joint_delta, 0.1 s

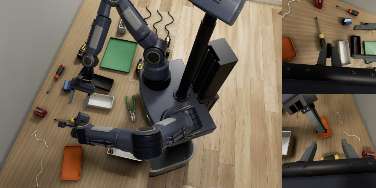R joints 31 34 40 118 26 2 84, 508 -78 230, 51 59 -62, 83 -54 17, 64. L joints 4 45 20 95 9 29 146, 531 -5 202, 17 -64 -75, -60 -67 44, 11. Torso joints 579. Base. Camera 415 501 1290, -18 -44 -88, -95 32 4

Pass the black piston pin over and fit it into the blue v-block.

R560437502464501616491500 L443526490495473448481489 B500500500
